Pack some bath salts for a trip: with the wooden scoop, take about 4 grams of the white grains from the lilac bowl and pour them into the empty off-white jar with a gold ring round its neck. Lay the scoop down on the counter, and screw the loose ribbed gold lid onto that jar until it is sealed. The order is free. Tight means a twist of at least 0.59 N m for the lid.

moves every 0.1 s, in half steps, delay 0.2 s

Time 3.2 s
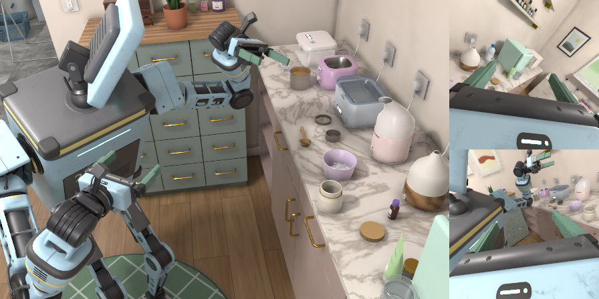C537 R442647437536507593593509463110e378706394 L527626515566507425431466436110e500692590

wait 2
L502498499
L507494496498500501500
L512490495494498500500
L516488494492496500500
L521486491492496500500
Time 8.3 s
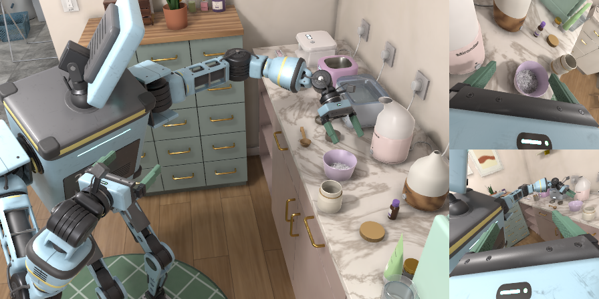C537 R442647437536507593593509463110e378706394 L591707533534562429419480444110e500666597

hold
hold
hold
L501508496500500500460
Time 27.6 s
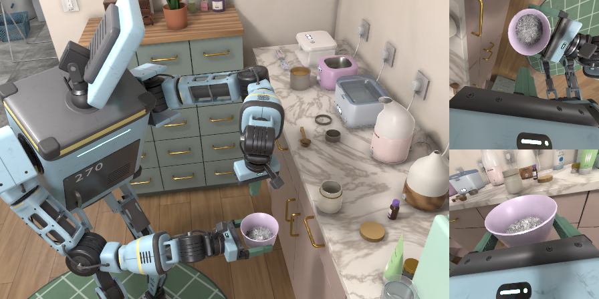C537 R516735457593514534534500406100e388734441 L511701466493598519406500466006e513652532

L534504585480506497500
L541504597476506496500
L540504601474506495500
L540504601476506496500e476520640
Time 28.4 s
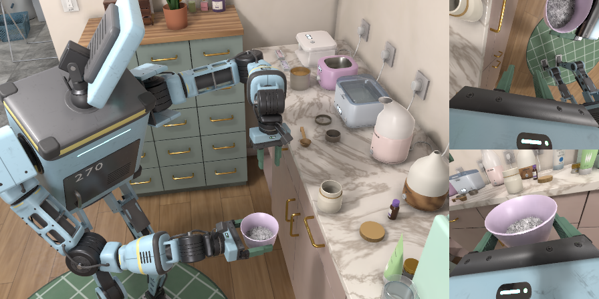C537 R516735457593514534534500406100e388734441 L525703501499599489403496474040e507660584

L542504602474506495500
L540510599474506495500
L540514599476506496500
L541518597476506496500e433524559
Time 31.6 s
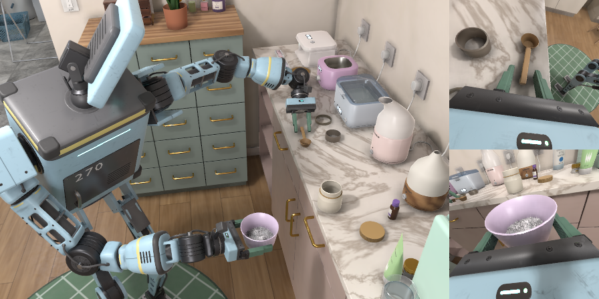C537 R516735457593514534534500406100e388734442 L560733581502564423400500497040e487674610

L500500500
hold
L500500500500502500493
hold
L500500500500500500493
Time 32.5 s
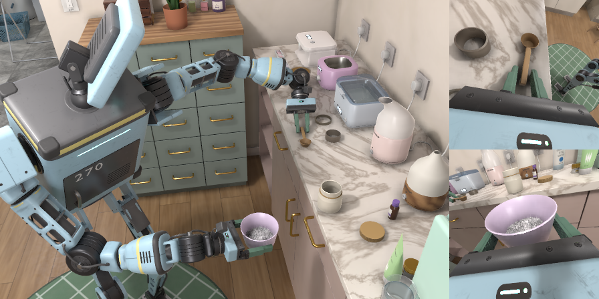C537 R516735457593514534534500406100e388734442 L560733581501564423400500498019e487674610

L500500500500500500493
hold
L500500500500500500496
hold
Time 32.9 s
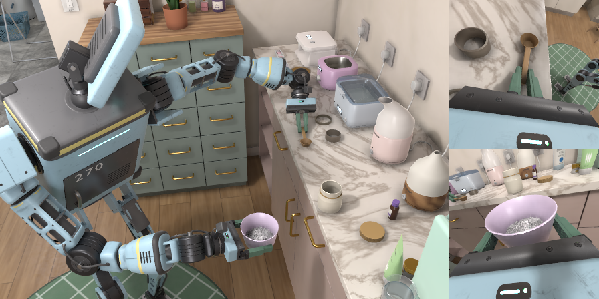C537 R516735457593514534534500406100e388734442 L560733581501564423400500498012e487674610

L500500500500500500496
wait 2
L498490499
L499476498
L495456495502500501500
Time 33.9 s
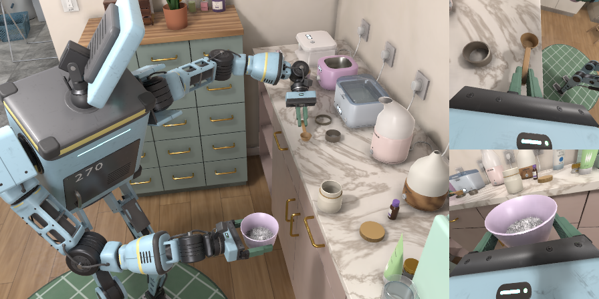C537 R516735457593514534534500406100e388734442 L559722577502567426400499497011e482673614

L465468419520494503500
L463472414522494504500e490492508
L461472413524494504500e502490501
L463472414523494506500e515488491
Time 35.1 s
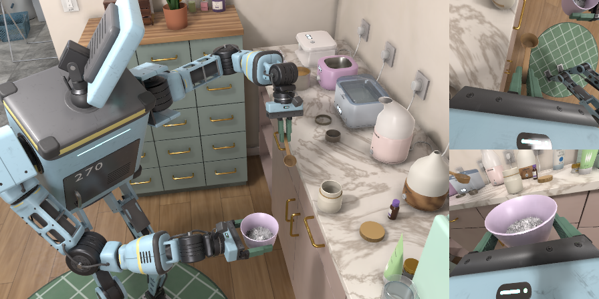C537 R516735457593514534534500406100e388734442 L536702523501595468402495481011e495665603

L461494413522494504500
L461500411523492506500
L462504409523492506500
L462506409524494504500e543476383
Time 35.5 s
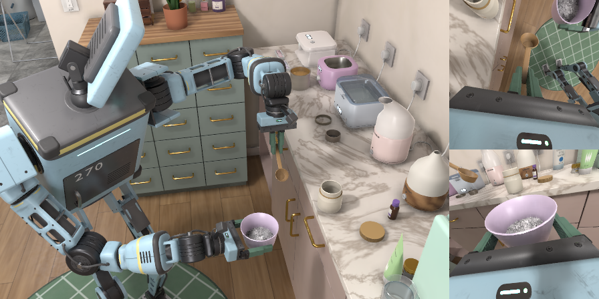C537 R516735457593514534534500406100e388734442 L528700504499599485403496476011e508660584

L459504411524494504500e533472381
L459502411522494504500
L459504411522494504500
L461504413522494504500
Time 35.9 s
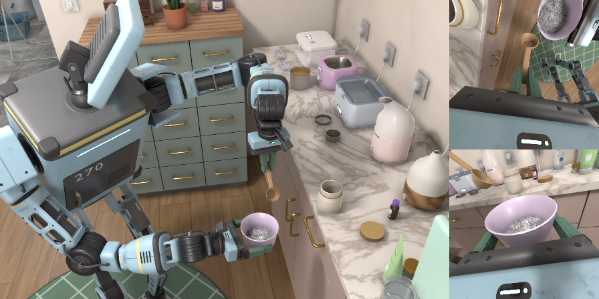C537 R516735457593514534534500406100e388735442 L519701484496600503405497470011e515656558

L463504420522494504500
L472502441516496502500
L482500464508498500500
L492500483502498501500
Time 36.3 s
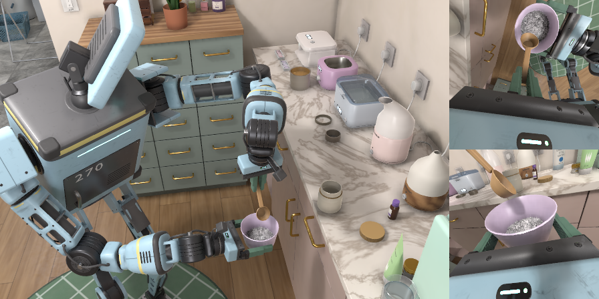C537 R516735457593514534534500406100e388735442 L512701467493598518406500466011e514654533

hold
hold
hold
L500506500502500501500
L498514499504500501500
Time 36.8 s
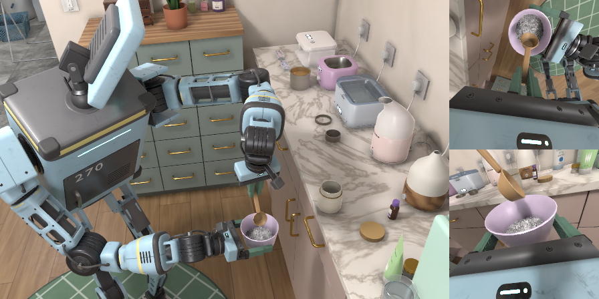C537 R516735457593514534534500406100e388735442 L511702465493598519406500465011e514654531

L498530501507502504500
L498542501511502505500
L498550501511500505500
L498548499509500504500
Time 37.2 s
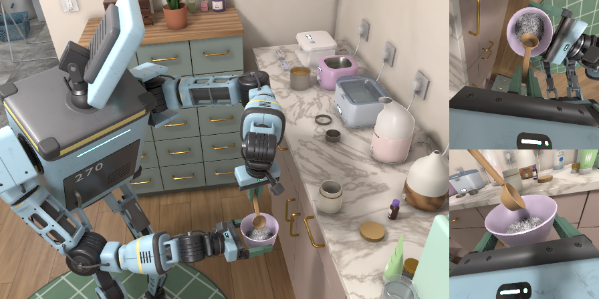C537 R516735457593514534534500406100e388735442 L511707465491596525406499466011e513657528

L498540499
L499532498498500499500
L502524494494500498500e501502504
L505518489
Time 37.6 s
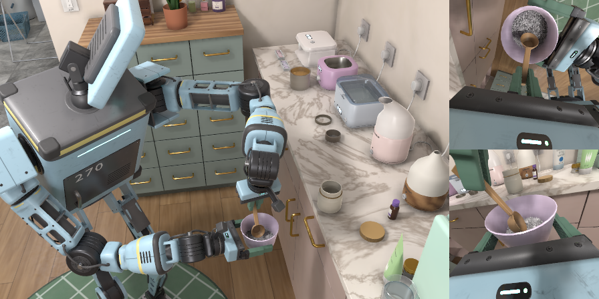C537 R516735457593514534534500406100e388735442 L510716465489595528406499466011e513661526

L506510483496500499500
L506508477
L507504475499500498500
L508504475499500498500
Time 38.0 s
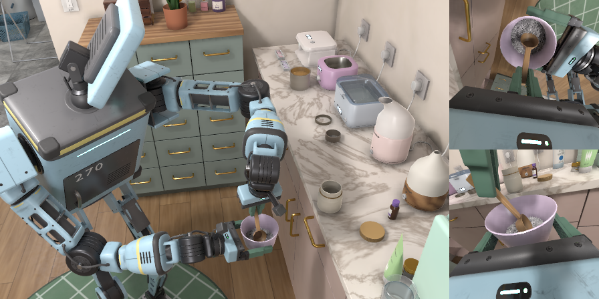C537 R516736457593515533534500406100e388734442 L512718461489596525406499466011e513661524

L507504479496500499500
L504504485492500498500
L501506496483500494500
L496510507475500492500
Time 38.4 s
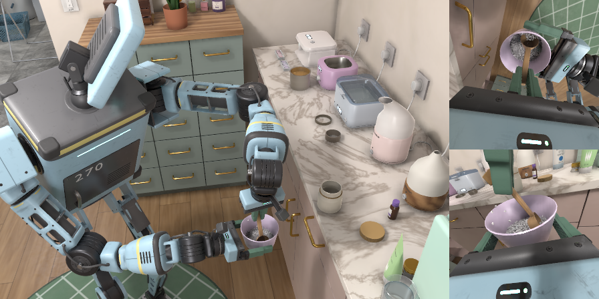C537 R516735456593515533534500406100e388734442 L513718457491597522406499466011e512661521

L495510513470500490500
L494510515470500490500
L494508515470500490500
L493504513470500490500
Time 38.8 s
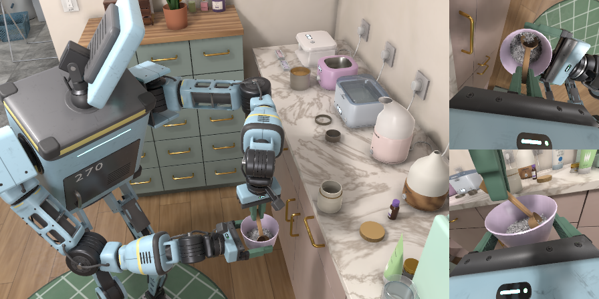C537 R516735456593514533534500406100e388734441 L512720460498600505406500467011e515662534

L493500513470500490500
L495496513470500490500
L494490515471500491500
L494484517471500491500
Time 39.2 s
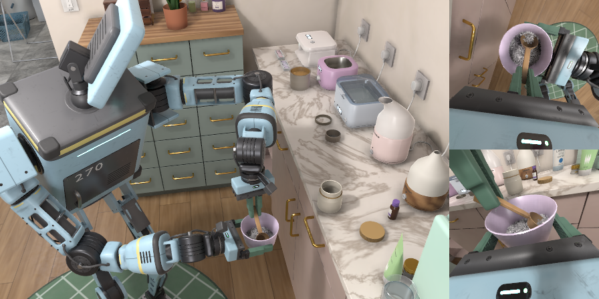C537 R517734457593514534534500406100e388734441 L511720463506598483406500467011e516664548

L493476519471500491500
L493470519471500490500
L491464518473500491500
L494462515475500492500
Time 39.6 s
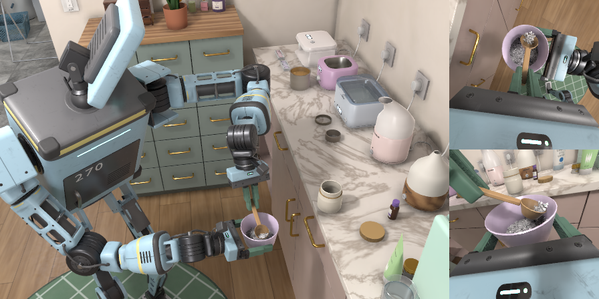C537 R516735457593514534534500406100e388734442 L510715467513592462406500467011e515665563

L496470509481500495500
L498484506488500497500
L499492502494500498500
hold
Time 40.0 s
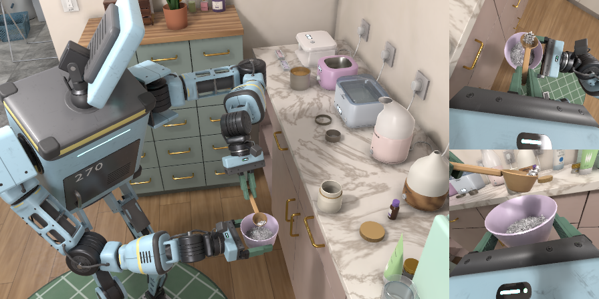C537 R516735457593514534534500406100e388734442 L509709469517585450406500467011e512665572

L500500500
hold
hold
L500502500497500497500
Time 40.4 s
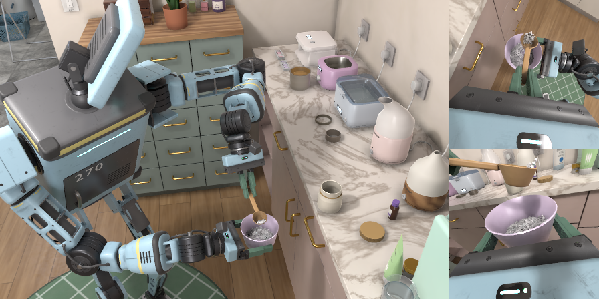C537 R516735457593514534534500406100e388734442 L509709469517584449406500467011e512665573

L499504502491500496500
L499506502483500495500
L499510502477502494500
L501512502473502491500
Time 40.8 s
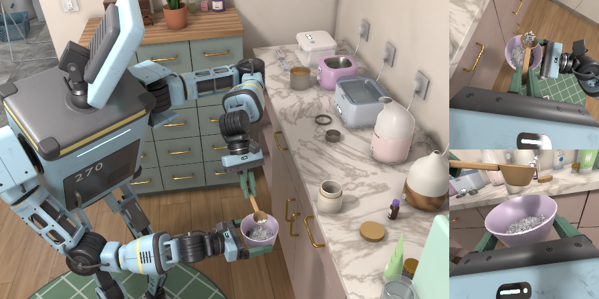C537 R516735457593514534534500406100e388734442 L509710469520579442406500467011e511666576

L501512502471502491500
L499510504471502491500
L499508504475502492500
L497506503481502493500
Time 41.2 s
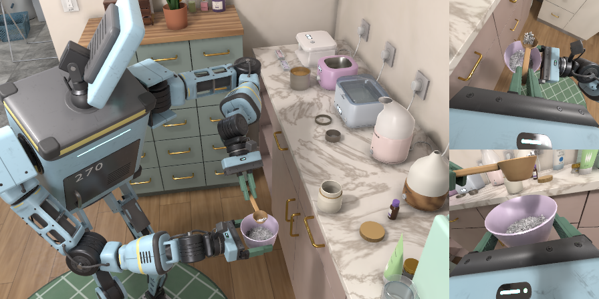C537 R516735457593514534534500406100e388734442 L509712470524566429405500469011e507670585

L499504502488502497500
hold
L500500500498500499500
hold
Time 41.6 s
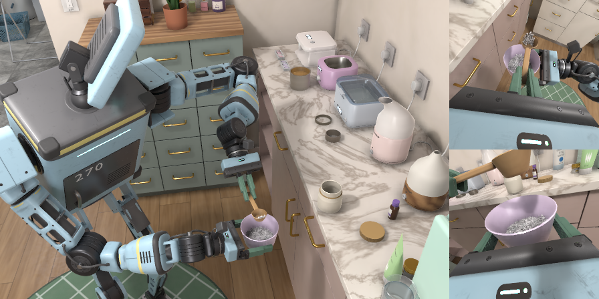C537 R516735457593514534534500406100e388734442 L509713470525558422405500470011e505671588

hold
L500500500
hold
hold
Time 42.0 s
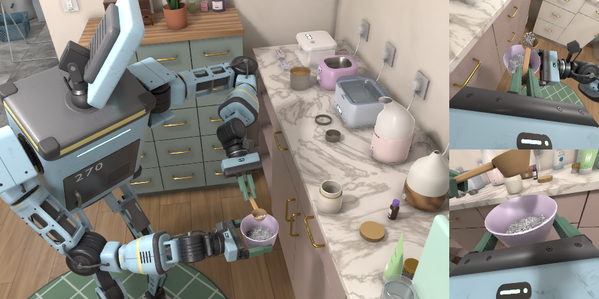C537 R516735457593514534534500406100e388734442 L509713470525557422405500470011e505671588

hold
hold
hold
L501500502
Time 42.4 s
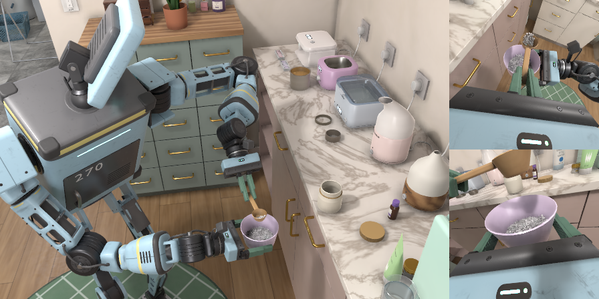C537 R516735457593514534534500406100e388734442 L509713470525558422405501470011e505671588

L509498506500496500500
L524496519500490500500
L539494531502484501500
L551492542502480501500
L558488548502476501500
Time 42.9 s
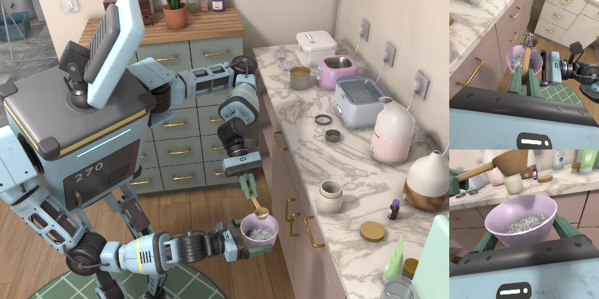C537 R516735457593514534534500406100e388734442 L514713474530558424407500463011e503670591

L563488552501474502500
L565490552501474502500
L565490552502474501500
L564490554502474501500
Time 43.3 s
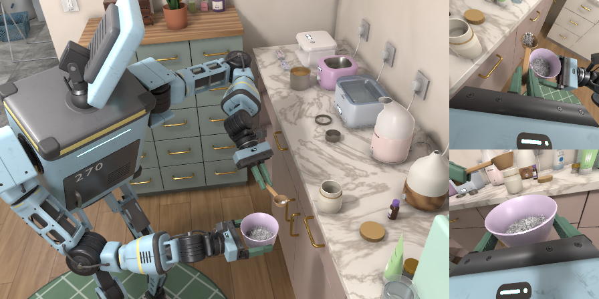C537 R516735457593514534534500406100e388734442 L527710485542559432415500447011e499668599

L563488552502474501500
L559488551502474501500
L554492545502476501500
L546492539502482501500
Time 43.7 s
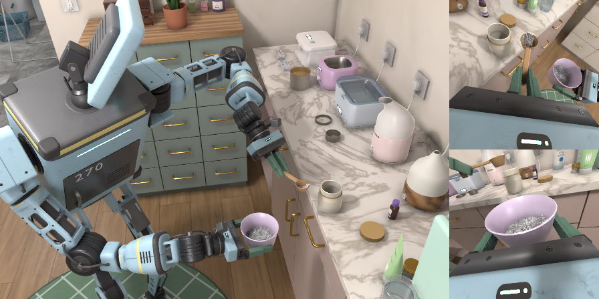C537 R516735457593514534534500406100e388734442 L540708497554560442427500432011e495666603

L529494524502488501500
L513498512
hold
hold
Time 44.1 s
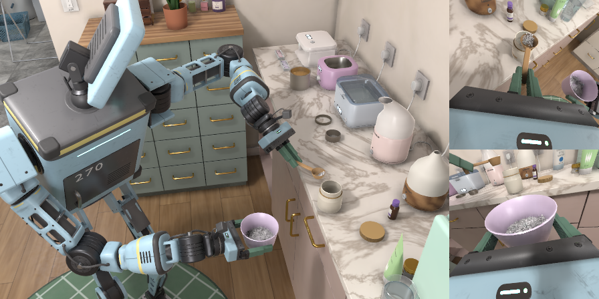C537 R516735457593514534534500406100e388734442 L547707502559561448434500425011e494665604

hold
hold
hold
hold
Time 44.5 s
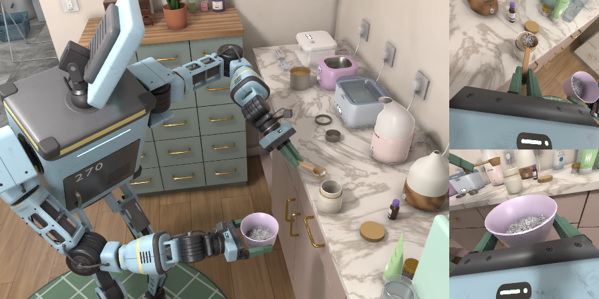C537 R516735457593514534534500406100e388734442 L547707502559561448434500425011e494665604

hold
L501498496497500503500
L504496491496498507500
L510494484494498515500
L514494479493498521500
L515492475490500524500
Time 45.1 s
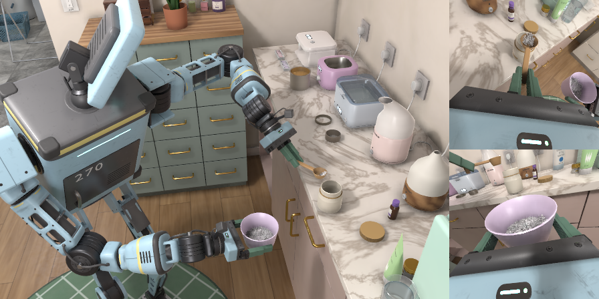C537 R516735457593514534534500406100e388734442 L548707501557563447435496425011e495666603

L515492475487500526500
L513490483487498528500
L509492490489498528500
L505490495486500529500
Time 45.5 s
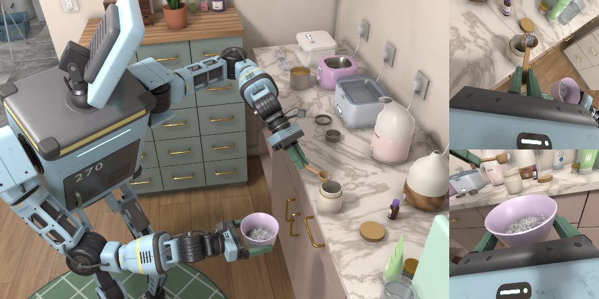C537 R516735457593514534534500406100e388734442 L551705496545568442437478425011e498666599

L504492499486500531500
L503492503486500531500
L501492502486500531500
L501490502486500529500
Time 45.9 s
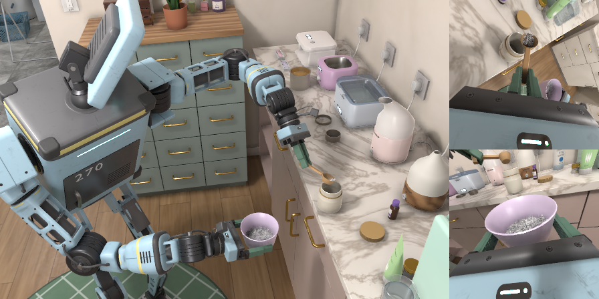C537 R516735457593514534534500406100e388734442 L553703495528570434447454429011e499666598

L504490501486500529500
L506492502486500531500
L505494503486500531500
L507494504486500531500
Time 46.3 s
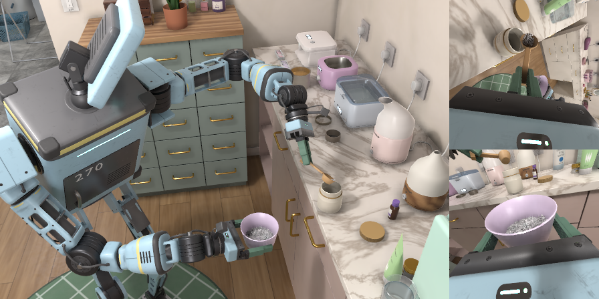C537 R516735457593514534534500406100e388734442 L553701496514567427457438434011e500667597

L509496504486500531500
L509496504486500531500
L509494504486500529500
L509494504486500529500
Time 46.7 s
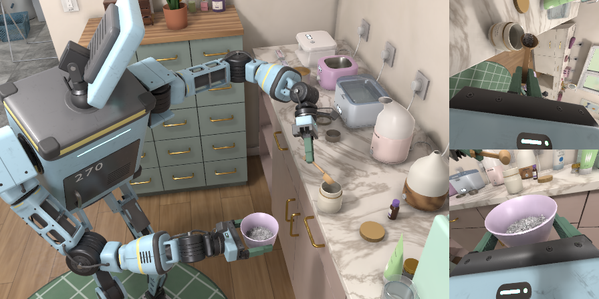C537 R516735457593514534534500406100e388734442 L555700497499560420474423442011e502668594

L509494504486500531500
L510494503486500531500
L511496505486500529500
L511498505486500529500
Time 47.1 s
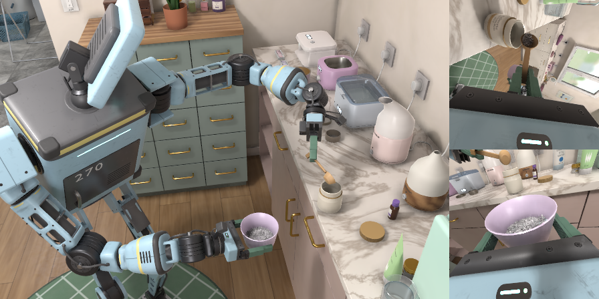C537 R516735457593514534534500406100e388734442 L557699497486550414493413451011e504670590

L511500505486500531500e515508475
L511502505486502531500
L513502505486500529500
L511504505488500530500
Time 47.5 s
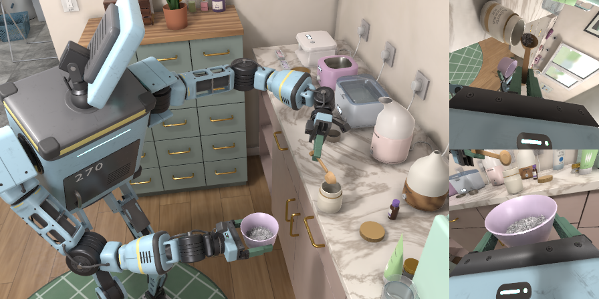C537 R516735457593514534534500406100e388734442 L559699498476535410513409461011e507672585

L511502505486500531500
L511502507486500531500
L513502505486500531500
L513502505486500531500
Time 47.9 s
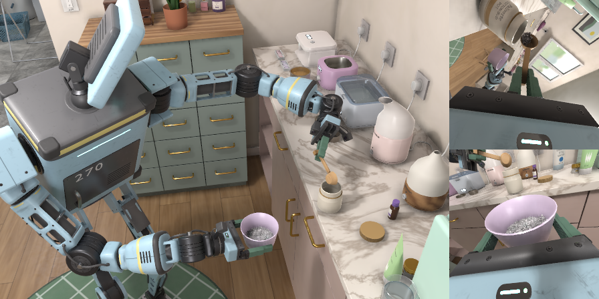C537 R516735457593514534534500406100e388734442 L562699500469519407534411470011e509677579

L513504505486500531500
L513502505486500529500
L511502505487500528500
L509500504491500520500
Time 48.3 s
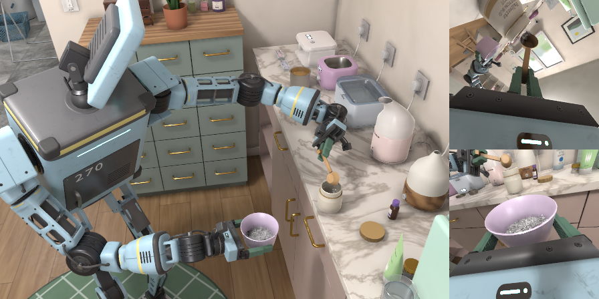C537 R516735457593514534534500406100e388734442 L565700501467500406556420480011e511682572

L505500503495500513500
hold
L500500500499500502500
hold
